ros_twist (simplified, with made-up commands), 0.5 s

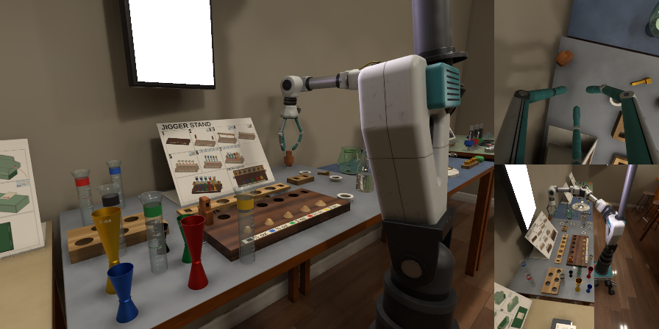R 677 -451 114, 12 -4 -99, -90 41 -12, 46, tips 0 -30 199, 25 15 199, -25 15 199. Base. Camera -101 549 308, 71 -67 -21, -69 -72 -3

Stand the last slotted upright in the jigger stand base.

twist: {linear: {x: 0.072, y: -0.121, z: -0.009}, angular: {x: 0.01, y: -0.03, z: -0.37}}
gripper: {position: 0.046}
thumb: {thumb_x: 0.000, thumb_y: 0.000, thumb_z: 0.000}
index: {index_x: 0.000, index_y: 0.000, index_z: 0.000}
middle: {middle_x: 0.000, middle_y: 0.000, middle_z: 0.000}
cmd_vel: {linear: {x: 0.000, y: 0.000}, angular: {z: 0.000}}
